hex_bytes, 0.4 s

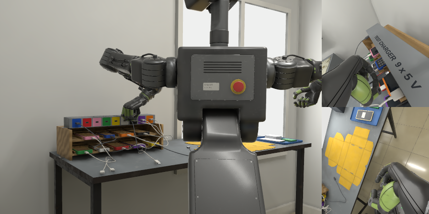R 639 38 1497, -91 42 1, 36 77 53, 8, tips 17 30 107, 18 64 108, 6 44 74, -10 40 66, -21 39 59. L -158 147 1533, -16 98 11, 84 7 53, 0, tips 18 -38 106, 19 -49 108, 7 -45 62, -10 -43 56, -22 -42 51. Base. Camera 303, 0 5 100, 100 -1 0

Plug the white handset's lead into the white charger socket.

7FE8047FC800800800E948008008008008008008008008008008008008008008007FF7E47F7B927B3891FEC800800800800800800800800800800800800800800800800800800
